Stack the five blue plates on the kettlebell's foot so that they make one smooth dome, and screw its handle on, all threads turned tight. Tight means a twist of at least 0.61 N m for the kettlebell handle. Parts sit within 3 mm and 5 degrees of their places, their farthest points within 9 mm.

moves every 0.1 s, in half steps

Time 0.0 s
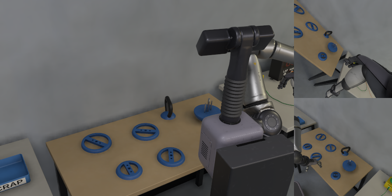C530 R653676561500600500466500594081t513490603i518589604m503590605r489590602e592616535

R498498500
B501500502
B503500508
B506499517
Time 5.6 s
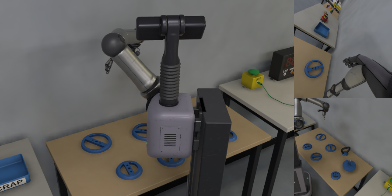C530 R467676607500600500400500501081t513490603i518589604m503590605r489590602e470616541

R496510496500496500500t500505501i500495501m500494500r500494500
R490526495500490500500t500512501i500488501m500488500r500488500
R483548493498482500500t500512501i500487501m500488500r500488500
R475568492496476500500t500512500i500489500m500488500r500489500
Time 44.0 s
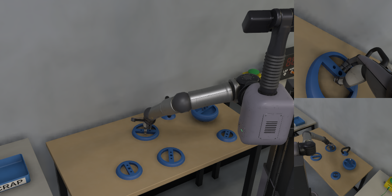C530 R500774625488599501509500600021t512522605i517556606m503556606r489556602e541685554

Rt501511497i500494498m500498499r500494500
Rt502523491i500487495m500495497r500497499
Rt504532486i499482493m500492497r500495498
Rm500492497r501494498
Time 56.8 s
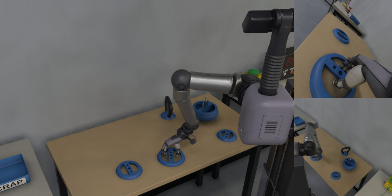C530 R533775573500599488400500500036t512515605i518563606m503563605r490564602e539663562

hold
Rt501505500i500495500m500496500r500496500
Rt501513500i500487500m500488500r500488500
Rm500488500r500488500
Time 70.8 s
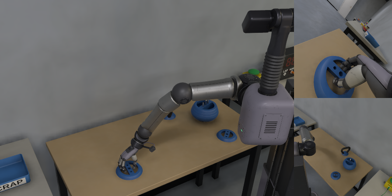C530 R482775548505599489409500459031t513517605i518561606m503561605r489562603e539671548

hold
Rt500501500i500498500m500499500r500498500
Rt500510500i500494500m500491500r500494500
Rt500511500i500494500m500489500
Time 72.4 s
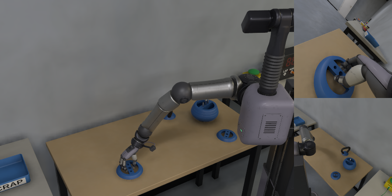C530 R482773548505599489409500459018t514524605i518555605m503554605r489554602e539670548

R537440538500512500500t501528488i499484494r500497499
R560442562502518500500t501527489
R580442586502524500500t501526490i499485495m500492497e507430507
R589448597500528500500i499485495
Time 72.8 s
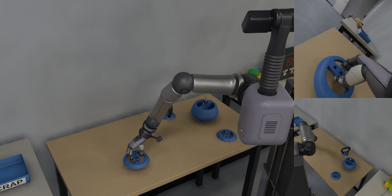C530 R492765559504599489405500469018t514524605i517555605m503554605r489554602e540659549

R593450599500530500500
R593454599500530500500t500525490
R593456599500530500500
R593456599500528500500
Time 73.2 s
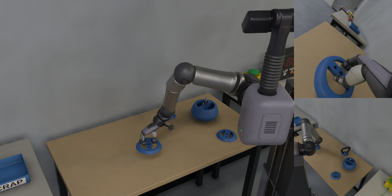C530 R507758576502599488401500486018t514524605i517555606m503555606r489554602e541650553

R593456599500528500500
R593456597500528500500e510472547
R595456597500530500500e511476551
R595456597502530500500e513480553
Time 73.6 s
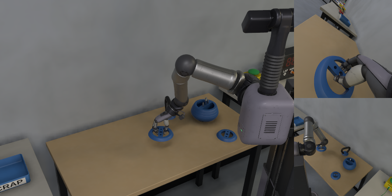C530 R522751593499599487400499503019t514524605i517555606m503555606r489554602e543645561

R595458597502530500500e516480562
R593458597502530498500e520482566
R595462597500530498500
R595466599500530500500
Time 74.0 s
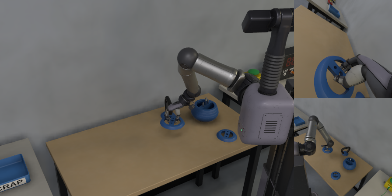C530 R537745610497599488402500520018t514524605i517555606m503555606r489554602e545642572

R595470599500530500500t499525490i500485495
R597472600500530500500
R595472599500530500500
R595472599500530500500
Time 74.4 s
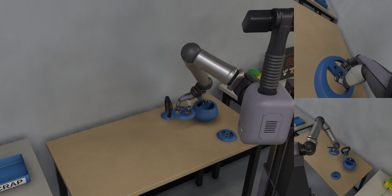C530 R553742627495599488407500537019t513524605i518555606m503555606r489554602e550642586

R595472599502530500500
R595472601502530498500
R595472599502530498500
R595474599500530500500e542524564
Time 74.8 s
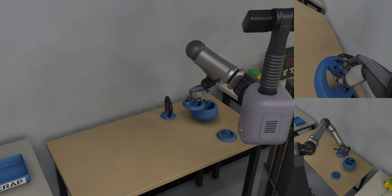C530 R568738644493599490415500552019t513524605i518555606m503555606r489554602e557644597

R593480597500528500500
R588486591502526500500
R575492579502524498500
R562496564502520500500
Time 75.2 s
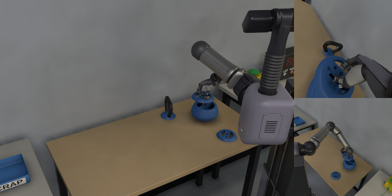C530 R582737659492599490423500564019t513524605i518555606m503555606r489554602e564648607

R546500547502516500500
R531504529502510500500
R517504516
hold
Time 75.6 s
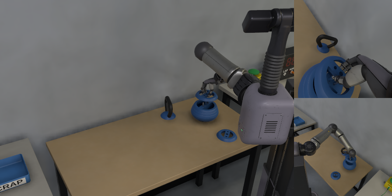C530 R587739665491599491427500569019t513524605i518555606m503555606r489554602e568651612

Rt500524491i500486495m501491496r501497499
hold
hold
hold
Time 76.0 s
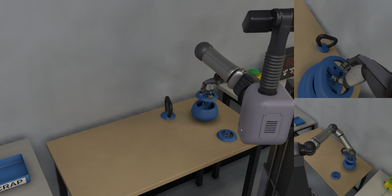C530 R587739665491599492427499569019t512523605i518554605m503555606r490555602e569651612

hold
hold
R498492496t500526490
hold
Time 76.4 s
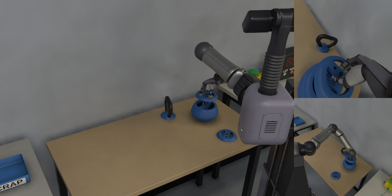C530 R587739665491599492427499569019t512523605i518554605m503555606r490555602e569651612

hold
hold
R500494496
R500500496500502498500
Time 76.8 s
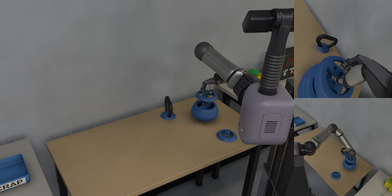C530 R587739665491599492427499569019t512523605i518554605m503555606r490555602e568651612

R499508494502502496500
R498512496
R498512496t502526490
R502514498
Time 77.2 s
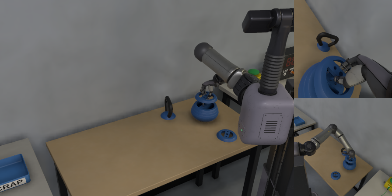C530 R587742664493599492428500569019t512523605i518554605m503555606r490555602e568652612

R502518498
R500524498
R500528498
R500530496
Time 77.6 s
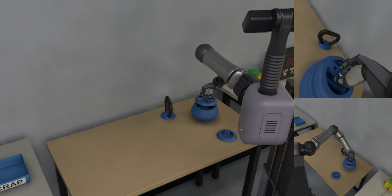C530 R587747665493599492428500569019t512523605i518554605m503555606r490555602e570654614

R500528496
R500524496
R500520496
R500512498
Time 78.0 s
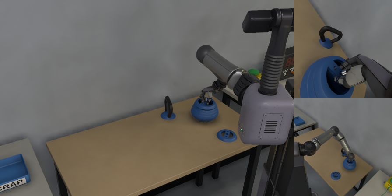C530 R587752664493599492428500569019t512523605i518554605m503555606r490555602e572657616

R500506498
hold
hold
hold
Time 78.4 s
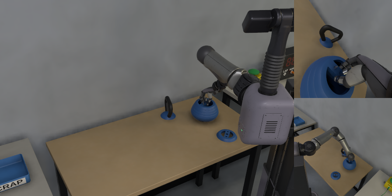C530 R587753665493599493428500569019t513523605i518554605m503555605r490555602e572657616

R500500496t501514496i499493498m500495498r500498500
R500502496t500501500i500500501m500499500r500500501
Rt500499500i500502500m500502500r500502500
Rt500497500i500502500m500503500r500503499
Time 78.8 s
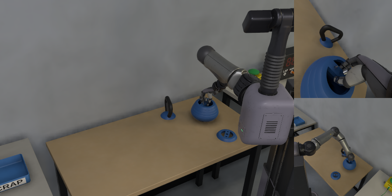C530 R587753664493599493428500569022t513522605i518557606m503557606r490556603e572657616

Rt500497499i500503499m500504499r500504499
Rt500494500i500505500m500505500r500505500
Rt500497500i500504500m500503500r500503500
Ri500501500
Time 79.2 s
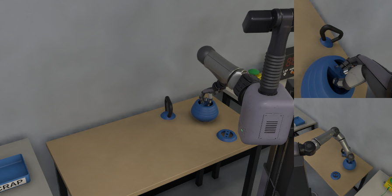C530 R587753664493599493428500569031t513517605i518561606m503561605r490561602e572658616

R500490498
R500476498t500501500
R500454498i499500500
R498428498
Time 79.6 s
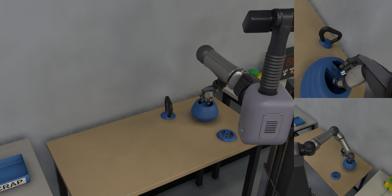C530 R587749664493599493428500569030t513518605i518560605m503561605r490561602e571656615

R503412490500498500500
R510406477500496500500
R522434456502490502500
R537484429502484502500
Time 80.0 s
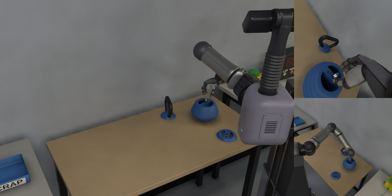C530 R589736660493599493426499567030t513518605i517561605m503561605r490561602e567650610

R547534410504478504500
R554562401504476504500
R554570399504474504500
R554570397502474504500
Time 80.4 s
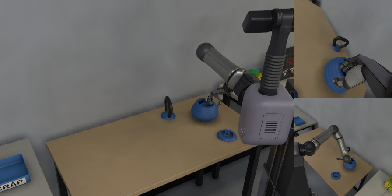C530 R598745644491599494417496556030t513518605i517561605m503561605r490561602e571653614

R554570397502474504500
R554570397502474504500
R552568400502476504500
R549564408502478504500
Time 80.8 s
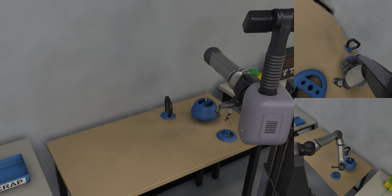C530 R606757628489599494410493543030t513518605i517561605m503561605r490561602e582661622

R540560421502480504500
R530558443502484504500
R518550463
R510538479
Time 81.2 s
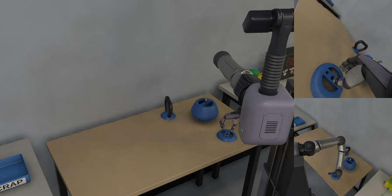C530 R611767618488599494407491536030t513518605i517561605m503561605r490561602e594668626

R503524490
hold
hold
hold
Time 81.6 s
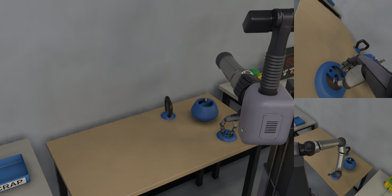C530 R612769618488599493407491536030t513518605i517561605m503561605r490561602e598670627

hold
hold
hold
hold
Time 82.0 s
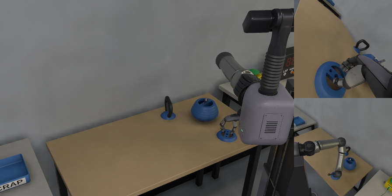C530 R612769618488599493407491536030t513518605i517561605m503561605r490561602e598669627

R498500500
hold
hold
hold
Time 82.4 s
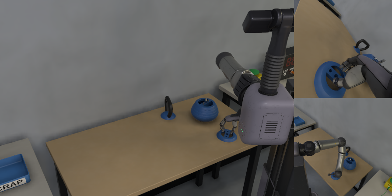C530 R612769618488599493407491536030t513518605i517561605m503561605r490561602e598670627

hold
R500502496
R501506492
R501512492
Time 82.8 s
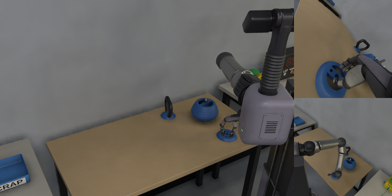C530 R612770617488599493407491536030t513518605i517561605m503561605r490561602e598670627

R501512494
R500514496
R498514498
R498514498
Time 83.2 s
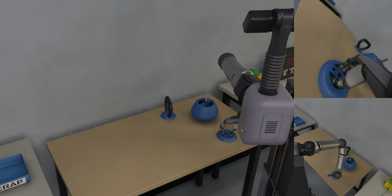C530 R612773617488599493407491536030t513518605i517561605m503561605r490561602e601671627

R498514498
R500510498
hold
hold
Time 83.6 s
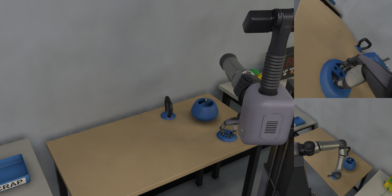C530 R612774617488599493407491536030t513518605i517561605m503561605r490560602e603672627

hold
Rt500506500i500494500m500495500r500496500
Rr500491500
Rt500506500i500494500m500494500r500496500
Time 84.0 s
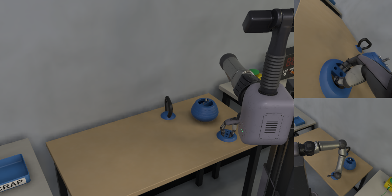C530 R612774617488599493407491536022t513522605i517556606m503557606r490556602e603672627

Rt500500499i500499500m500494500r500501500
Rt500502499i500498499m500499499r500499500
Rt501515496i500491497m500496498r500498499
Rt503527491i500484495m500493497r500496499
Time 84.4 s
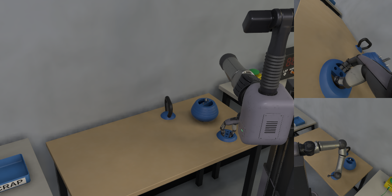C530 R612774617488599493407491536020t513523604i518555605m503556605r490556602e603672627

Rt504532486i499481493m500490496r500495499
R498498498i499481493
Rm501490496
Rr500495498
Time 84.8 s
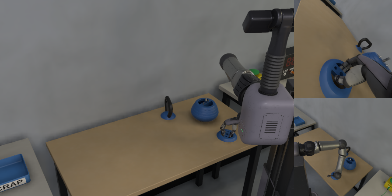C530 R612774617488599493407491536018t513525604i517555605m503555605r489555602e603672627

R498490498t503530486i500480493
R496480500
R493458505500502500500
R488436517500504500500t501530487i498481493r501496499e441470488
